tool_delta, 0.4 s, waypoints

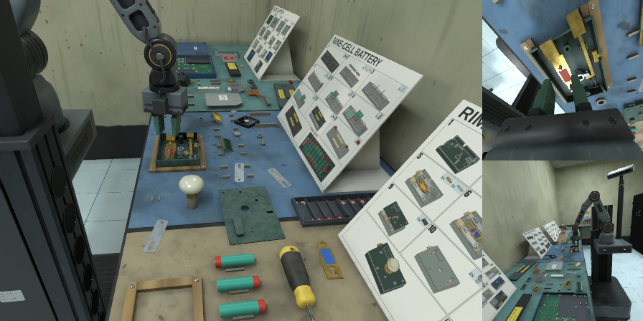R -169 355 741, 0 100 0, 99 0 -13, 30. Base. Camera 1225, 2 51 86, 100 -4 0

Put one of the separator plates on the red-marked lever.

R483501488500499557500 B500500499
